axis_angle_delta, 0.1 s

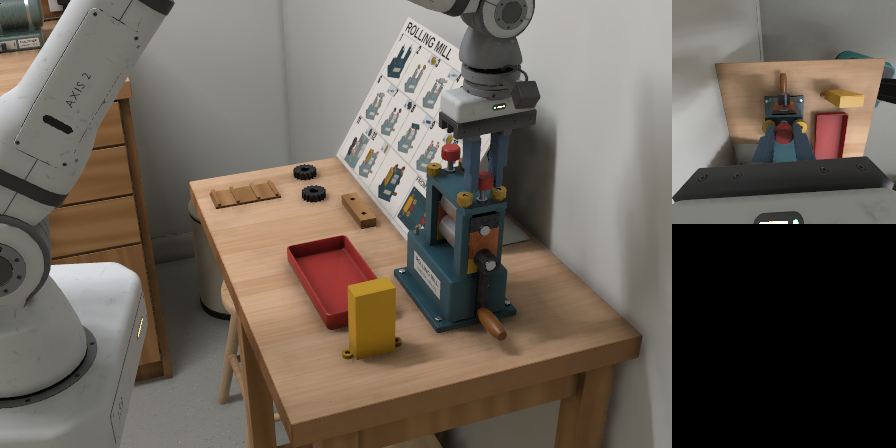R 628 148 1072, 0 0 -100, -95 -32 0, 24. Base. Camera 396 -794 1551, 4 87 -49, 100 -6 -3

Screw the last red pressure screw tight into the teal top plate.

position: 0.0 0.0 0.0; rotation: 0.00 0.00 -1.00 7.6; gripper: 0.0
base: 0.0 0.0 0.0
